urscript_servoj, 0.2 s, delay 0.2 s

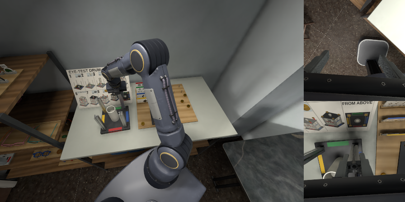R joints -14 37 -16 90 -20 49 44, 542 -230 1018, 13 -8 -99, -52 -85 0, 22. L joints 5 9 -1 90 -20 79 -2, 423 331 1173, 0 0 -100, 0 -100 0, 110. Torso joints 594. Base. Head -42 52. Camera 29 -50 1601, 45 -41 -79, -67 -74 0
servoj([-0.2396, 0.6409, -0.2798, 1.5654, -0.3489, 0.8561, 0.7653]) # right
rq_move(204) # right
servoj([0.0794, 0.1642, -0.0215, 1.5743, -0.3507, 1.3785, -0.0371]) # left
rq_move(0) # left
set_torso([0.594])
set_base([0.000, 0.000, 0.0000])
set_head([-0.7365, 0.9070])

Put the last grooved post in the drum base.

servoj([-0.2218, 0.6859, -0.2836, 1.5870, -0.3499, 0.7857, 0.7717]) # right
rq_move(228) # right
set_base([0.000, 0.000, -0.0001])
